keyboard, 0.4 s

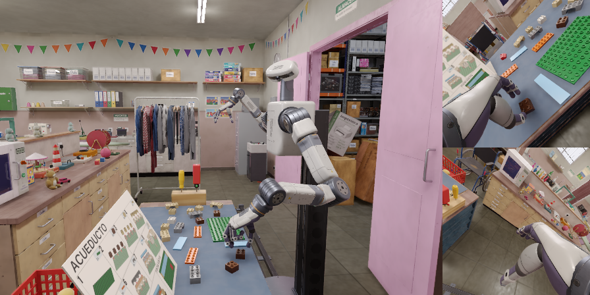R 19 70 1882, 0 100 0, -100 0 -7, 96, tips 15 -12 123, 21 106 124, 4 106 125, -13 107 122, -28 104 102. L 67 458 888, 0 100 0, 99 0 -12, 42, tips 15 -18 124, 24 -75 125, 6 -76 125, -10 -40 66, -21 -39 59. Base. Camera 522, 0 13 99, 100 0 0

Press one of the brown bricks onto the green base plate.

L> f16 w3
